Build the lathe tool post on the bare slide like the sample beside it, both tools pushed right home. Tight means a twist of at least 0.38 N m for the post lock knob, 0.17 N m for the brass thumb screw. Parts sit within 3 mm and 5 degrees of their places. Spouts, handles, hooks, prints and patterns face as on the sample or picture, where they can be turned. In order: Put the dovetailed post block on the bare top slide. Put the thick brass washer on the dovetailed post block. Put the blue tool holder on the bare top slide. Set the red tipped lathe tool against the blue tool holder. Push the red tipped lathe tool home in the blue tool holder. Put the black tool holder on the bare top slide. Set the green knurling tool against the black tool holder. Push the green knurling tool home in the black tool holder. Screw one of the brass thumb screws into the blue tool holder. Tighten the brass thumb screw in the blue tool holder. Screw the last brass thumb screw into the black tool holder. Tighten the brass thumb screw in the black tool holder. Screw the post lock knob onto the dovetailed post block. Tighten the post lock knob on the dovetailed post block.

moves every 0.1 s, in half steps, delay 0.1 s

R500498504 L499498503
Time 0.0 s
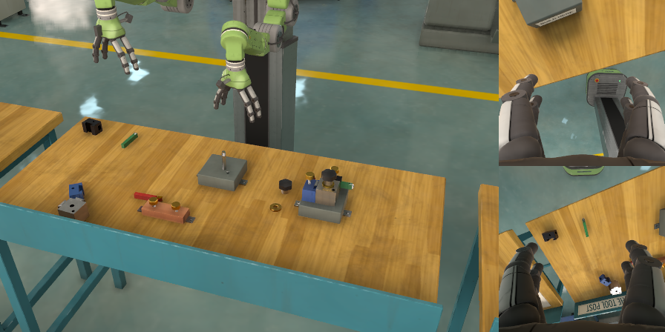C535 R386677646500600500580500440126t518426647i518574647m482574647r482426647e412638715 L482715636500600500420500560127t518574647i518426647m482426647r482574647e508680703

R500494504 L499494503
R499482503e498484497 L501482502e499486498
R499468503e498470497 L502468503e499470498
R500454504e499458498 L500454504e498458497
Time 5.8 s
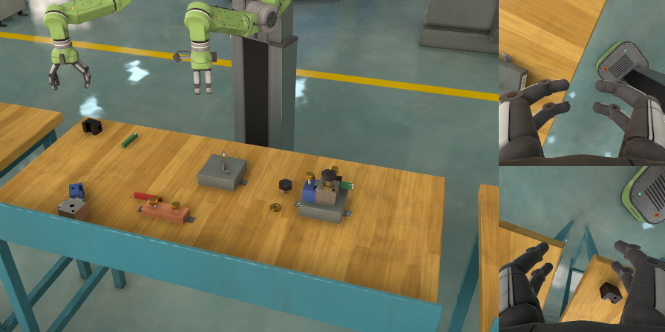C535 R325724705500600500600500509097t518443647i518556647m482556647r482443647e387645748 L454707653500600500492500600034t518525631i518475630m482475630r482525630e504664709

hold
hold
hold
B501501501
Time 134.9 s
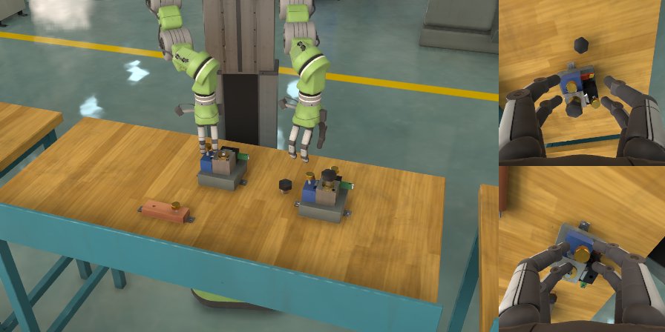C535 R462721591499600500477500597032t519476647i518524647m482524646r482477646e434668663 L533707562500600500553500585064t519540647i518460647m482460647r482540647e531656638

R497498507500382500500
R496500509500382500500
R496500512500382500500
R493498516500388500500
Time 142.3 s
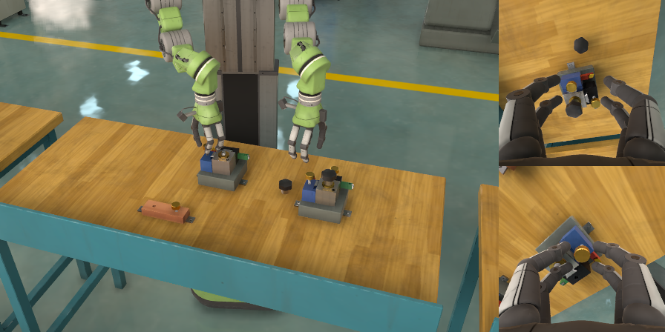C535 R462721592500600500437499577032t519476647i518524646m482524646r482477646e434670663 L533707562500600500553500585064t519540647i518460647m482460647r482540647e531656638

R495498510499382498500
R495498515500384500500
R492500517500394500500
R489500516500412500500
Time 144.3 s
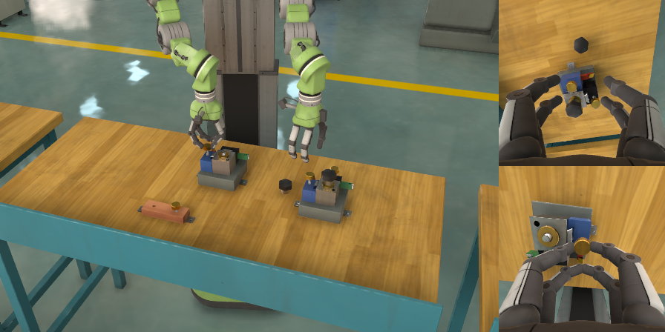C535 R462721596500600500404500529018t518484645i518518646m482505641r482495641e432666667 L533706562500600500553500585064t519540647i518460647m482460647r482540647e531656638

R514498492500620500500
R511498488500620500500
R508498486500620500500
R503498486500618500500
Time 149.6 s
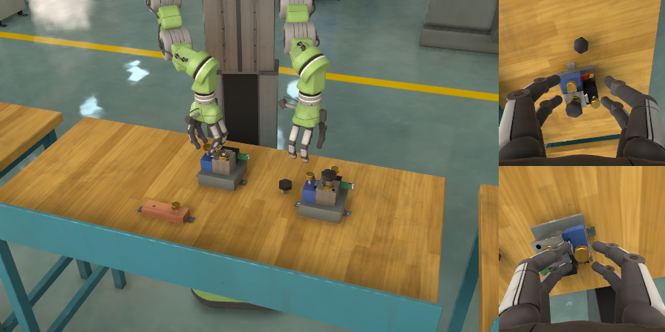C535 R461721592500600500414500551031t518476647i518524647m482524646r482476647e433669663 L533707562500600500553500585064t519540647i518460647m482460647r482540647e531656638

R492498517500396500500
R489498516500414500500
R493500511500448500500
hold
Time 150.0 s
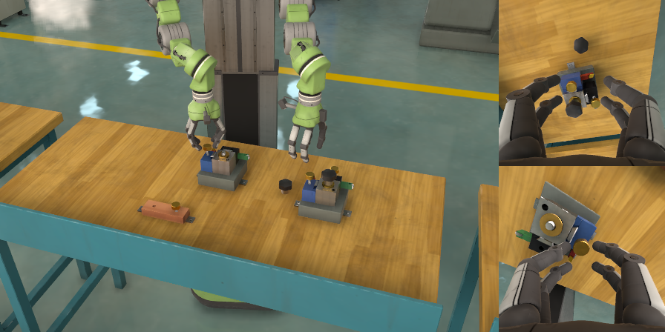C535 R460721595500600500402500478031t518476647i518524647m482524646r482476647e432666667 L533706562500600500553500585064t519540647i518460647m482460647r482540647e531656638

hold
R498498501
R498494501t500503500i500496500m500498501r500503500 L499494503
R499494503t500509500i500491500m500493501r500508500
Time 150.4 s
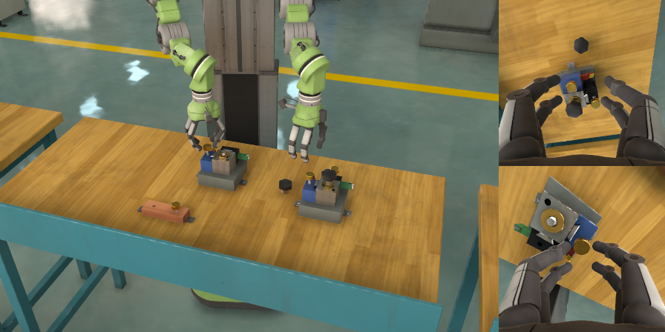C535 R459721596500600500405500470031t518477647i518524647m482524646r482476647e432666667 L533706562500600500553500585064t519540647i518460647m482460647r482540647e531656638

R499496503500502500500t500511500i500489500m500489500r500512500
R499500503500504500500t500509497i500487496m500487496r500513496
R501500502500504500500t500520490i500470484m500473486r500527486
R501500502500504500500t500531481i500457470m500463474r500536474
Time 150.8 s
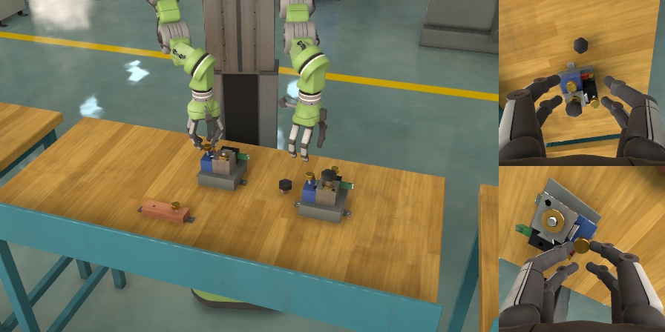C535 R459720596500600500404500472020t518482647i518518647m482511645r482489644e432666667 L533706562500600500553500585064t519540647i518460647m482460647r482540647e531655638

R501498502499508498500t500531481i500457470m500471479r500529479
R504498502499536498500t500532481i500456470m500471480r500528480
R509498504500568500500i500456469
R514498500500596500500
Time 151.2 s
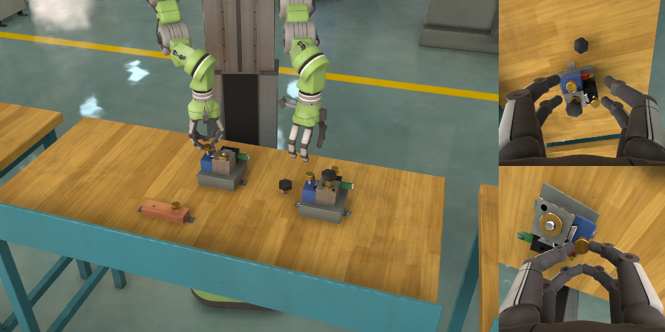C535 R460721596500600500401500483017t518483646i518517646m482505641r482496640e432666668 L533706562500600500553500585064t519540647i518460647m482460647r482540647e531655638

R517498497500610500500
R515498493500618500500
R514498492500620500500
R511498488500620500500
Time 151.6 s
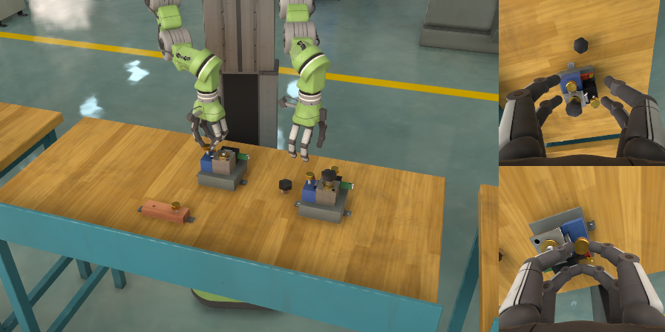C535 R463721595500600500424500564017t518483646i518517646m482505641r482495640e433670665 L533706562500600500553500585064t519540647i518460647m482460647r482540647e531655638

R508498486500620500500
R504498483498620501500
R499498484498620501500
R495498484500620500500
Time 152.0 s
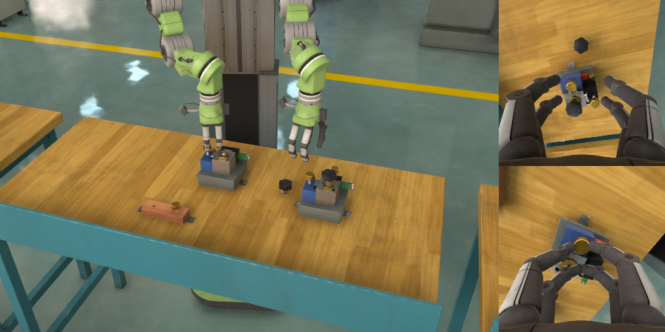C535 R465721591500600500500500600017t518484646i518517646m482505641r482495640e435674661 L533706562500600500553500585064t519540647i518460647m482460647r482540647e531655638

R490498485500620500500
R490498488500620500500
R486498490500620500500
R484498493500618500500
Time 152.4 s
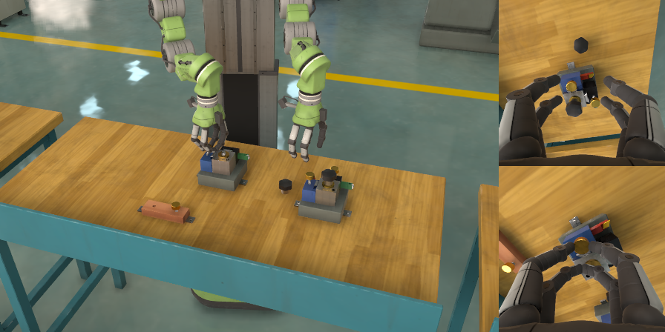C535 R464721588500600500570500571017t518483646i518517646m482505641r482495640e436677658 L533706562500600500553500585064t519540647i518460647m482460647r482540647e531655638

R482498497500618500500
R482498502500620500500
R482498504501620502500
R482498509501620502500
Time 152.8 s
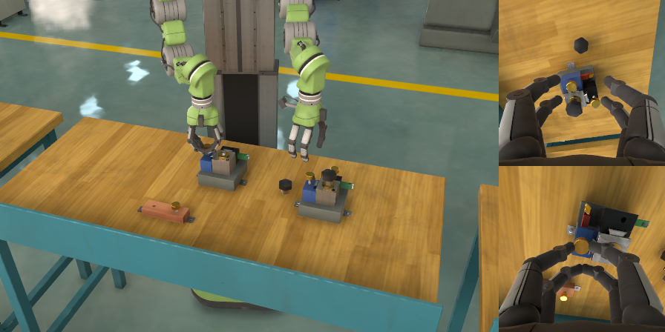C535 R460721587500600500598500482017t518483646i518517646m482505641r482495640e435680657 L533706562500600500553500585064t519540647i518460647m482460647r482540647e531655638

R484498512500618500500
R488498515500620500500
R490498518500620500500e494502513
R494498520500620500500e495496518
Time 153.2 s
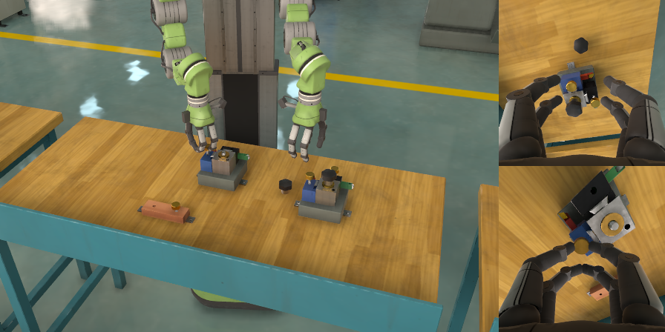C535 R457721589500600500549500413017t518483646i518517646m482505641r482495640e435683659 L533706562500600500553500585064t519540647i518460647m482460647r482540647e531655638

R498498520500616500500e495498515
R502498518500604500500
R502498515500586500500
R503498508500552500500
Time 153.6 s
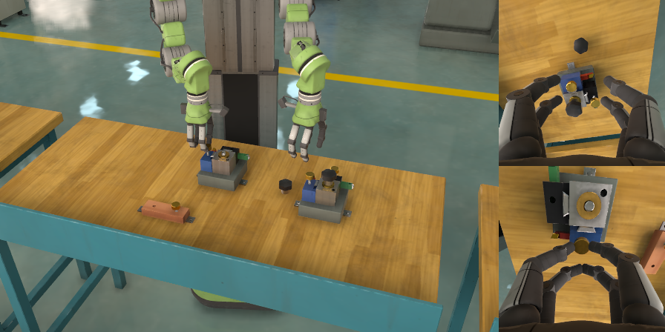C535 R456721593500600500472500404017t518484646i518517646m482505641r482495640e433683662 L533706562500600500553500585064t519540647i518460647m482460647r482540647e531655638

hold
hold
hold
hold
R499498503
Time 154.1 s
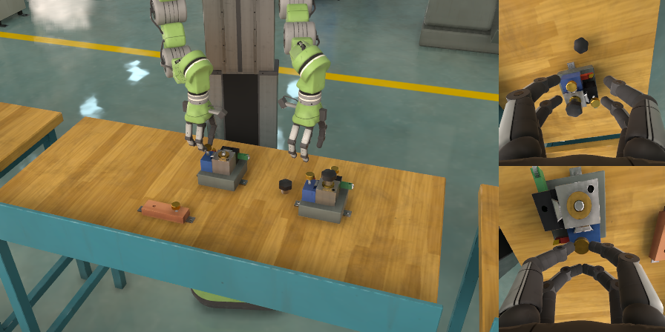C535 R456721593500600500458500409017t518483646i518517646m482505641r482495640e433684662 L533706562500600500553500585064t519540647i518460647m482460647r482540647e531655638

R499500503
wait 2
Rt500524487i500464479m500478486r500522486
R498500501500498500500t500509497i500486495m500492496r500508496
R498500501500496500500t500499500i500500501m500500501r500500501
R501500502500490500500t500499500i500501500m500501500r500499500
R507500496500464500500t500499500i500502500m500501500r500499500
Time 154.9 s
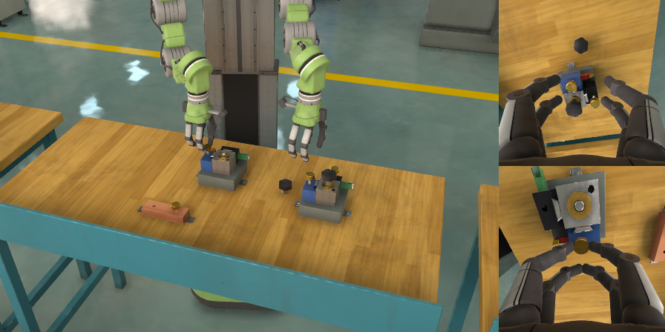C535 R456721593500600500459500409019t518482646i518517646m482506641r482495641e433684662 L533706562500600500553500585064t519540647i518460647m482460647r482540647e531655638

R511500491500432500500t500498499i500501499m500501499r500499499
R514500492500404500500t500495500i500504499m500507501r500493501
R513500494500388500500m500511503r500489503
R510498496500380500500m500512504r500488504
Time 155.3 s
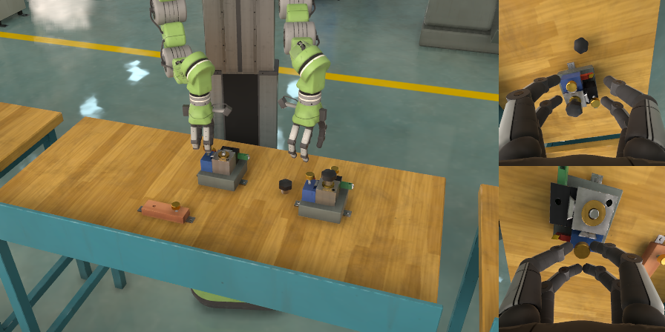C535 R458721591500600500502500400026t518479646i518521646m482509642r482492641e434683661 L533706562500600500553500585064t519540647i518460647m482460647r482540647e531655638

R505498497500378500500m500509503r500490503
R502498499500378500500m500506502r500493502
R503498501499380498500m500504501
R503500501500380500500
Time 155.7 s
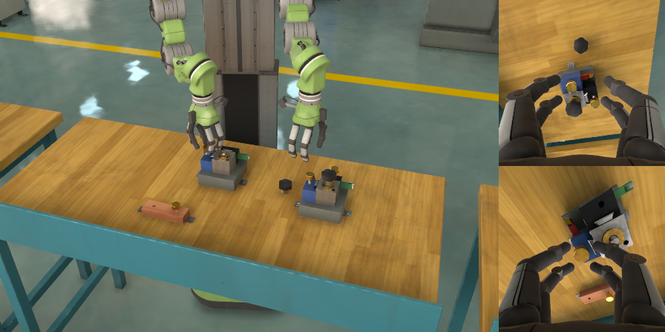C535 R460721590500600500571500430032t518476646i518524646m482521645r482480645e435680660 L533706562500600500553500585064t519540647i518460647m482460647r482540647e531655638

R503500501500380500500r500499501
R506498501500380500500r500499501
R504498502500380500500
R505498504500378500500
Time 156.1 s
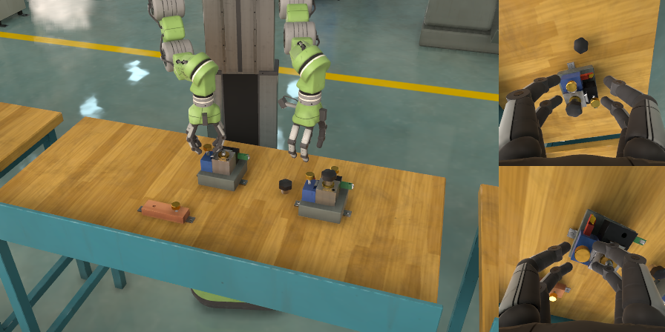C535 R461721590500600500598500521032t518476646i518524646m482523646r482476646e434677660 L533706562500600500553500585064t519540647i518460647m482460647r482540647e531655638

R503500505500378500500
R501498506500380500500
R500498507500380500500
R501500506499380498500
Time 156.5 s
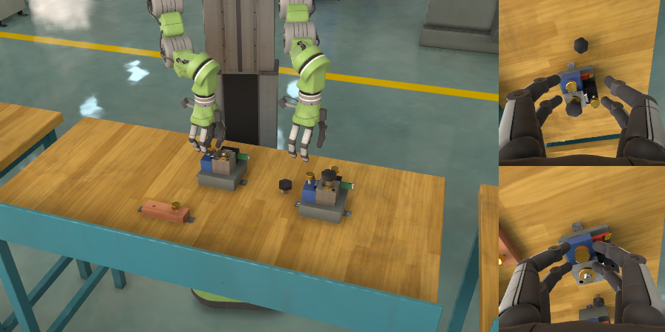C535 R461721591499600500545500589032t518476646i518524646m482523646r482476647e434674661 L533706562500600500553500585064t519540647i518460647m482460647r482540647e531655638

R501500506499380498500e496478509
R499498506500378500500
R497498507500378500500
R496500505500378500500
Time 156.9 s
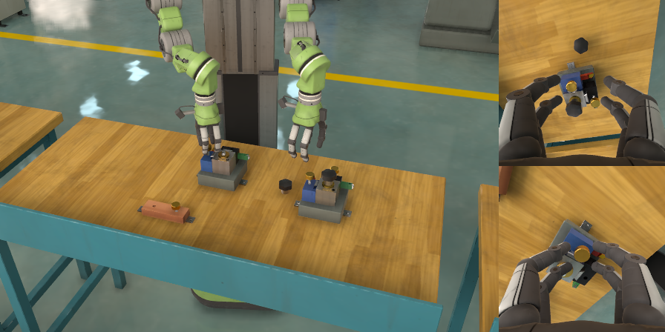C535 R462721592500600500470500596032t518476646i518524646m482523646r482476647e434670662 L533706562500600500553500585064t519540647i518460647m482460647r482540647e531655638

R495500508499380498500
R495498510499380498500
R493498516498382501500
R492498517498394501500
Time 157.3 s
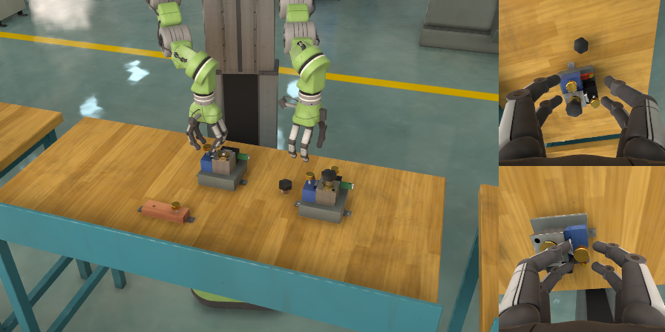C535 R461721593500600500404500527032t518476646i518524646m482523646r482476647e433666664 L533706562500600500553500585064t519540647i518460647m482460647r482540647e531655638

R489500516500412500500
R492500510500448500500
hold
R498498501500498500500
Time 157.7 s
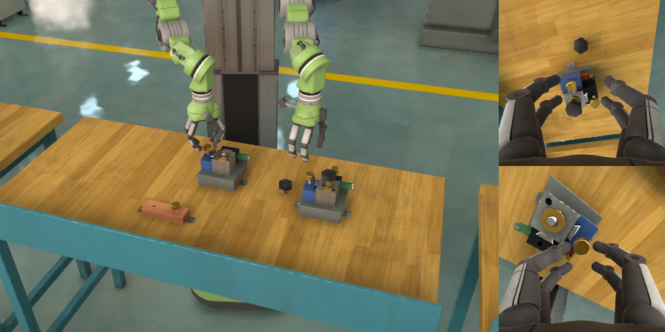C535 R459721596500600500406500466032t518476646i518524646m482523646r482476647e432664668 L533706562500600500553500585064t519540647i518460647m482460647r482540647e531655638

hold
hold
R499500503500502500500t500502501i500498501m500498501r500503500
Rt500507501i500493501m500493501r500509500
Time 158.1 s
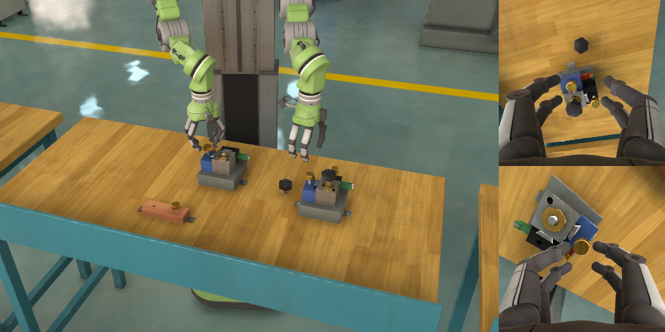C535 R459721595500600500406500465032t518476646i518524646m482523646r482476647e432664668 L533706562500600500553500585064t519540647i518460647m482460647r482540647e531655638

R501498502500504500500t500511500i500488500m500489500r500511500
R501498502t500505498i500492498m500492498r500508498
R499500503500504500500t500515493i500478490m500479490r500521490
R501500502500510500500t500527485i500462477m500466478r500534478
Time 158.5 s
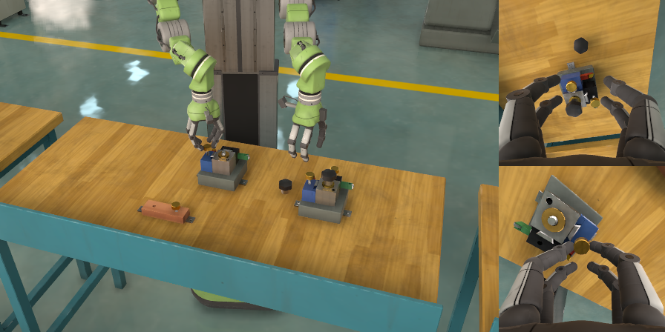C535 R459721596500600500406500467021t518482648i518519648m482516647r482485647e432664667 L533706562500600500553500585064t519540647i518460647m482460647r482540647e531655638

R506498501499536498500t500533480i500456469m500464473r500536473
R511496503499568498500m500469478r500531478
R514496500500596500500t500534481i500455470m500468478r500532478
R518496498500612500500i500455469
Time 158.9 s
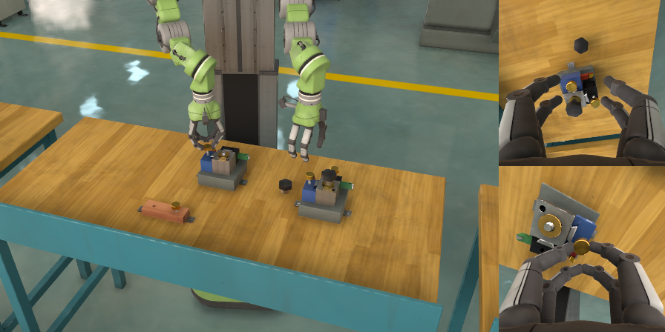C535 R460722596500600500400500493017t518483646i518517646m482505641r482496641e432665667 L533706562500600500553500585064t519540647i518460647m482460647r482540647e531655638

R516496495498620501500
R514496492498622501500
R511496488500622500500
R509496485500620500500
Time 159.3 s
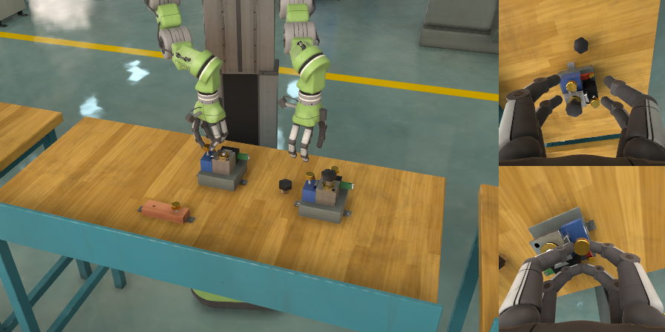C535 R464722594499600500428500570017t518484646i518517646m482505641r482496641e433669665 L533706562500600500553500585064t519540647i518460647m482460647r482540647e531655638

R504496483500620500500
R501496483498622501500
R497496483498622501500
R493496485500620500500
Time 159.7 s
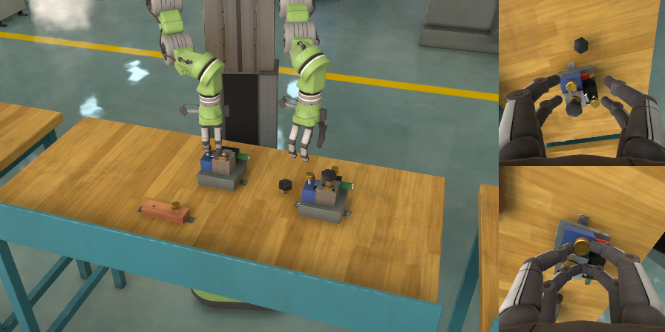C535 R465722591500600500509500600017t518484646i518517646m482505641r482496641e435673660 L533706562500600500553500585064t519540647i518460647m482460647r482540647e531655638

R488496489500620500500
R486496490500620500500e503506489
R483496492500620500500
R481496496501622502500
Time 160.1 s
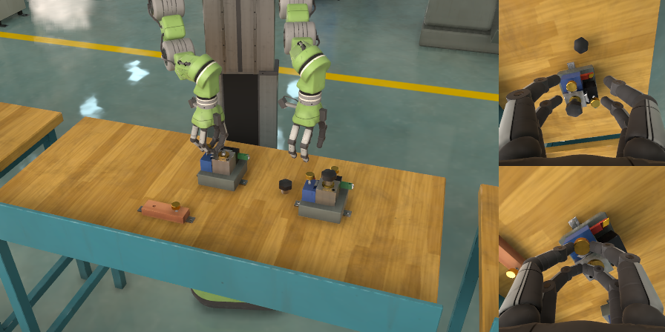C535 R463722588500600500582499557017t518484646i518517646m482505641r482496641e435676658 L533706562500600500553500585064t519540647i518460647m482460647r482540647e531655638

R481498500501622502500
R483496503500622500500
R482496509500620500500
R484496512500618500500
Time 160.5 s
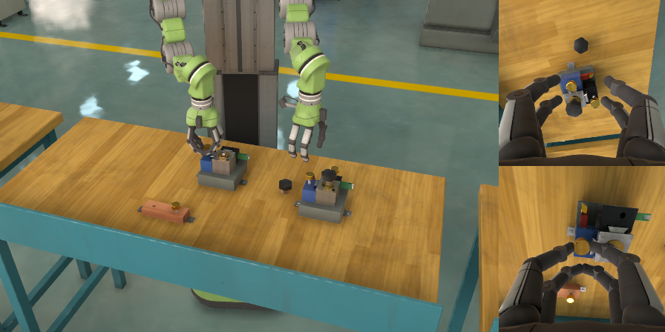C535 R459722587500600500596500472017t518484646i518517646m482505641r482496641e435679658 L533706562500600500553500585064t519540647i518460647m482460647r482540647e531655638

R489496512501606502500
R491496513500588500500
R495496508500552500500
R498496504500520500500
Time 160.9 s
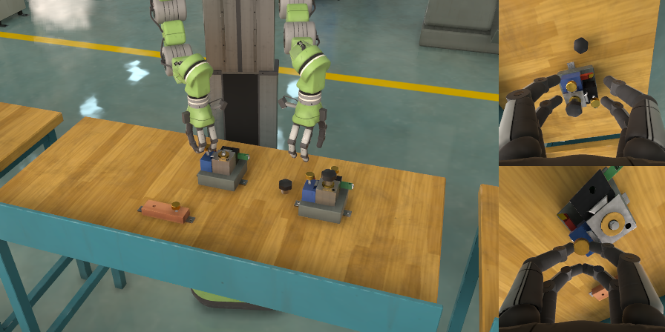C535 R457722589500600500550500413017t517484646i518517646m482505641r482496641e434681660 L533706562500600500553500585064t519540647i518460647m482460647r482540647e531655638

hold
hold
R498496501502516499500
R498496504500528500500t502533481i499455469m500468477r500532477
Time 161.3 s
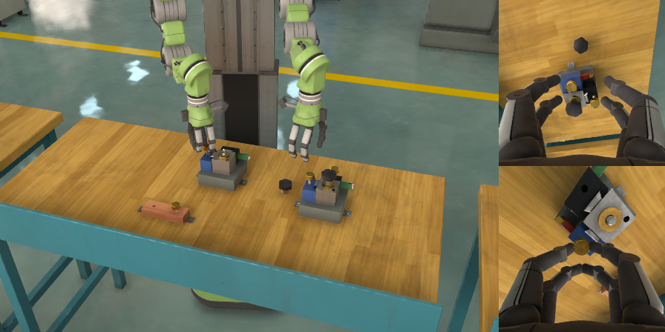C535 R456722590500600500542500409017t517484646i518517646m482505641r482496641e434682660 L533706562500600500553500585064t519540647i518460647m482460647r482540647e531655638

R498496504500522500500i499455469
R498496501499510498500i498455469
Ri498455469
Ri498455469
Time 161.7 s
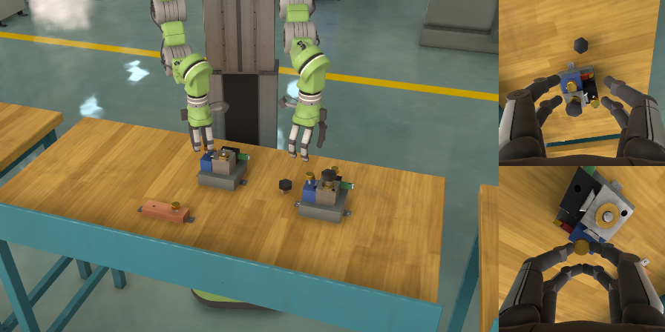C535 R456722590500600500530500405017t517483646i518517646m482505641r482496641e434682660 L533706562500600500553500585064t519540647i518460647m482460647r482540647e531655638

Rt501526487i498463479m500474484r500525484
Rt500509497i499486495m500490496r500509496
Rt500499500i500500501m500500501r500500501
R498494501t500499500i500501500m500501500r500499500
R498494501500500500500t500499499i500502499m500501499r500499499
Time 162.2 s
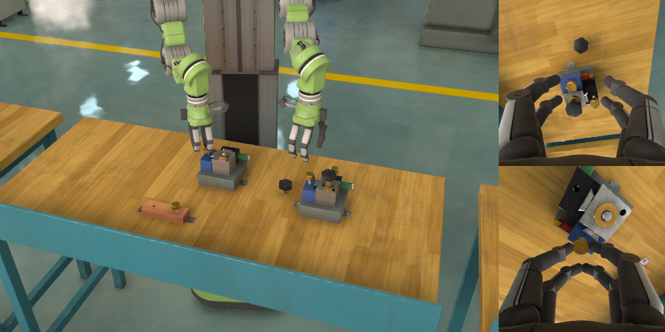C535 R456721590500600500529500404021t517480647i518518647m482507643r482494643e434682660 L533706562500600500553500585064t519540647i518460647m482460647r482540647e531655638

R499482503500498500500t500499499i500502499m500501499r500499499
R500468500500490500500t501496500i500505500m500507501r500493501e503472493
R498466485500464500500t501489500i500511500m500517503r500482503e504458483
R491472468500440500500t501485501i500516501m500524504r500476504e507460470
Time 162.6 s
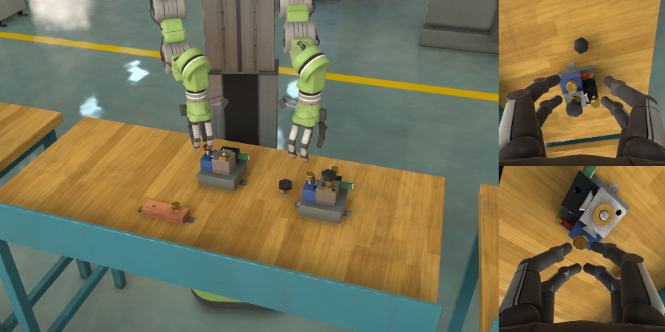C535 R456717589500600500535500406028t517477646i518522646m482511643r482490643e434680660 L533706562500600500553500585064t519540647i518460647m482460647r482540647e531655638

R489484453500426500500t501487501i500514501m500522503r500477503
R487498445500420500500t501493500i500509500m500515501
R487506442500418500500r500492500 L500500500
R487510442498418501500
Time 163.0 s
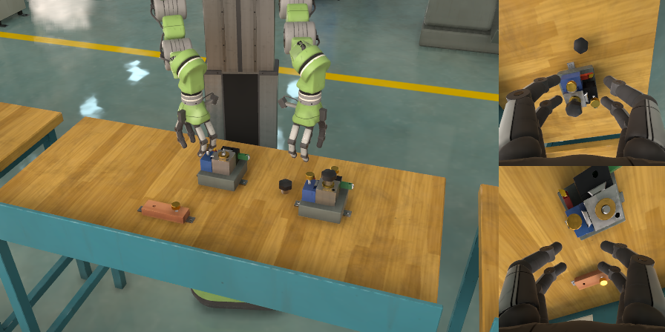C535 R454715579500600501579500438058t518463647i518537647m482535646r482465647e436673652 L533706562500600500553500585064t519540647i518460647m482460647r482540647e531655638

R487512445498418501500r500498500
R488514446497418499500
R488516446499418498500
R486518447498418501500
